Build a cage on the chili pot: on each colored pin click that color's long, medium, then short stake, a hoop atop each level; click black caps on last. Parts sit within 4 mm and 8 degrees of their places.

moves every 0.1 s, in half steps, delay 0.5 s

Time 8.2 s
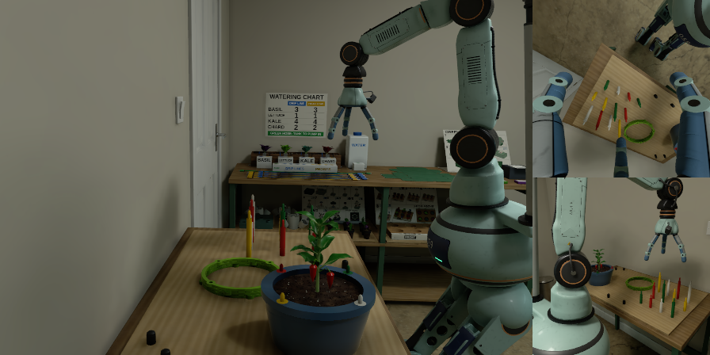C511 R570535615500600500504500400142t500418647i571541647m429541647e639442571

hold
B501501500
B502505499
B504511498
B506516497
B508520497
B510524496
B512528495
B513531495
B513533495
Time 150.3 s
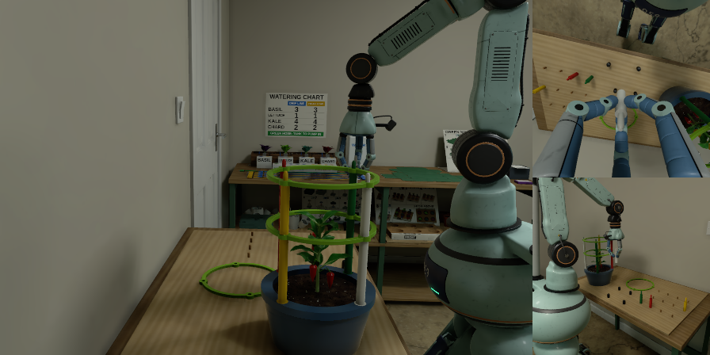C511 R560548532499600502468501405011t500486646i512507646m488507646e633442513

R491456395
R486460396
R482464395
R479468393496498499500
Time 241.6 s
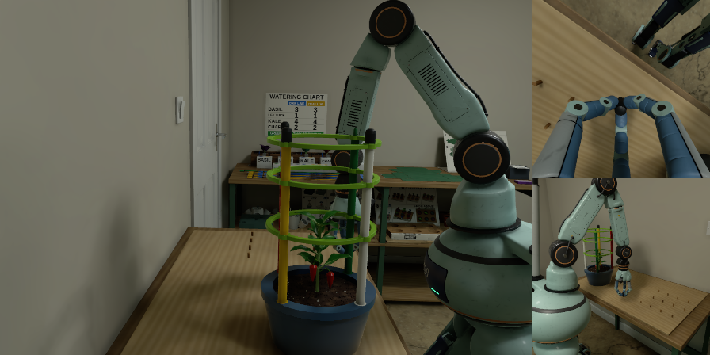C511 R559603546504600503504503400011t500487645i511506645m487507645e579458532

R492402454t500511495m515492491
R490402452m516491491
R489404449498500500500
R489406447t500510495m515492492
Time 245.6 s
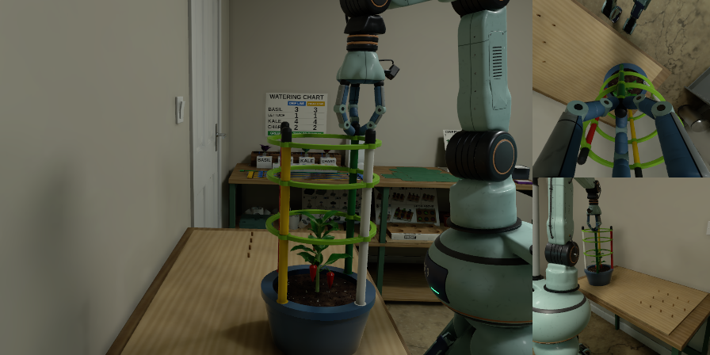C511 R547519476499600501504501400010t500488645i510505644m487508645e621442520

R500498500t500500499i499500500m501500500
Rt500498500i502501500m498501500
Rt500496500i503502500m497502500
Rt500491500i509505500m493504500
Rt500491500i509506500m492505500
Rt500494501i507505501m495503501
R502498500t500497501m498501500
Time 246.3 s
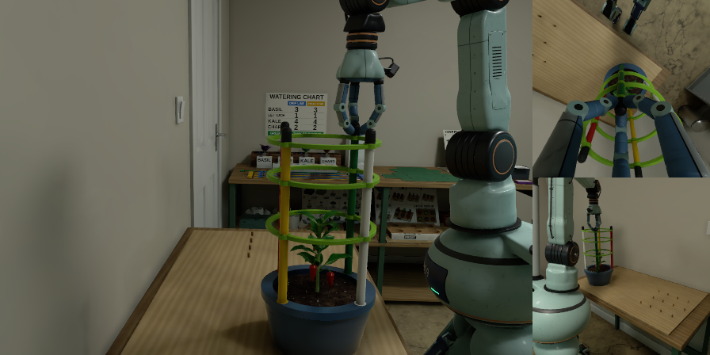C511 R547518476500600501504501400013t500486646i511506646m486508646e621442520

R502484500
R502466498
R514444488
R531428477
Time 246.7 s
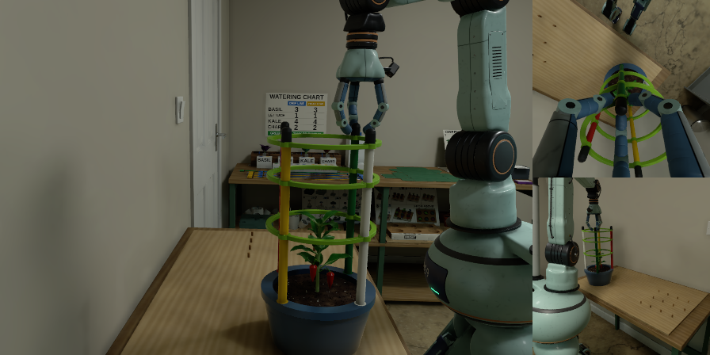C511 R547518476500600501504501400032t500476646i520511646m478513646e621442520

R551432463
R568444449
R578462441498500498500
R582480438
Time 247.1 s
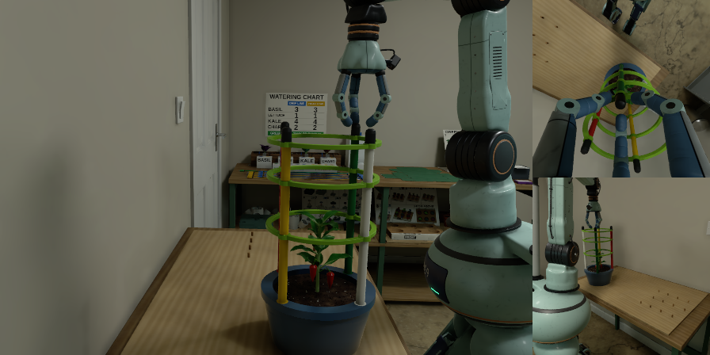C511 R548513476500600501504501400033t500475647i521512647m478512646e622442521

R582498438
R580514437
R566532449
R549544462
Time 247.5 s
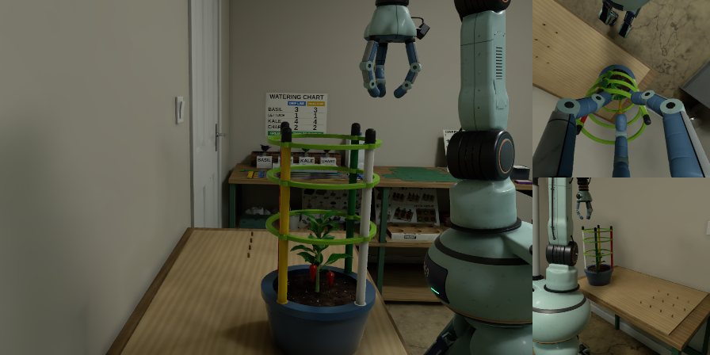C511 R560499467499600501504501400033t500475647i521512647m478512646e624442524

R528540479
R512528490
R505516497
hold
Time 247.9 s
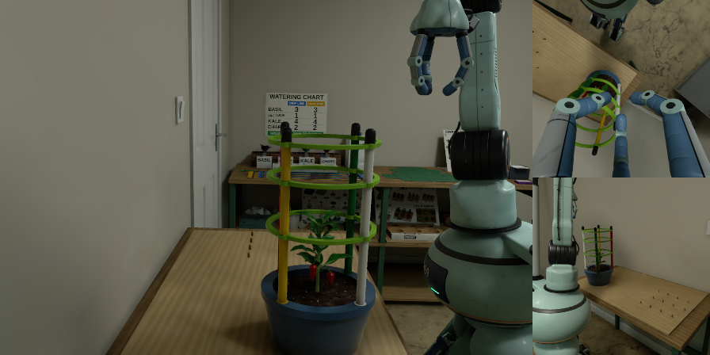C511 R577499453499600501504501400033t500475647i521512647m478512646e622443528

hold
hold
hold
hold
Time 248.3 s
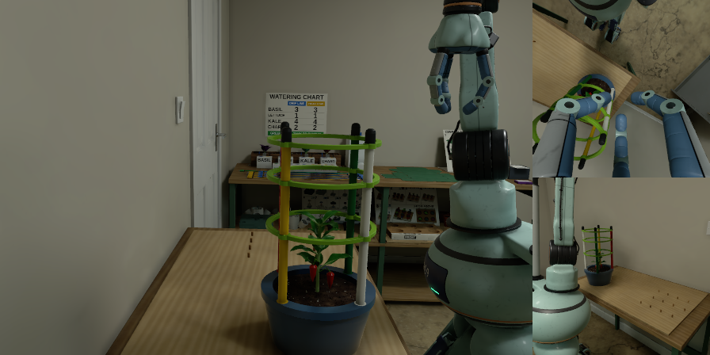C511 R583507449500600501504501400033t500475647i521512647m478512646e621443527

hold
hold
hold
hold
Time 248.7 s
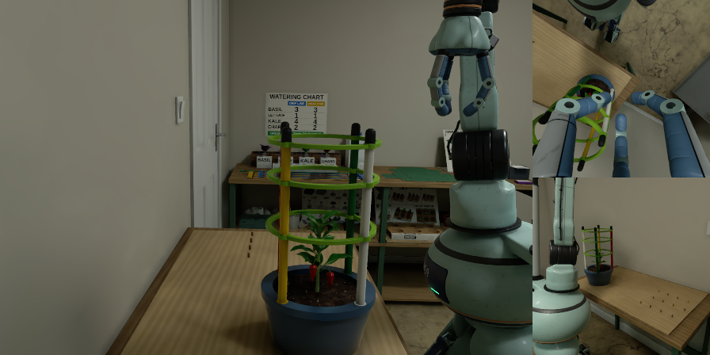C511 R583507449500600500504500400033t500475647i521512647m478512646e621443527

hold
hold
hold
hold
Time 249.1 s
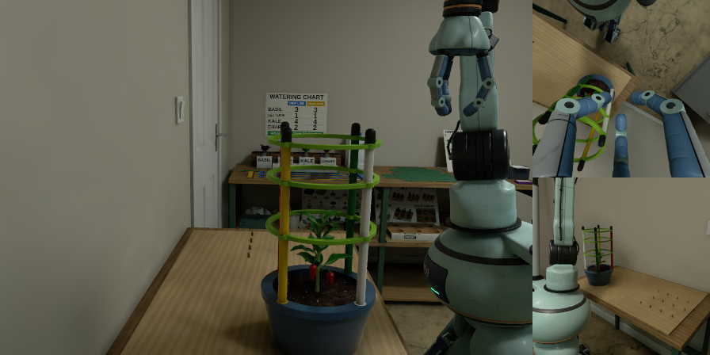C511 R583507449500600500504500400033t500475647i521512647m478512646e621443527

done
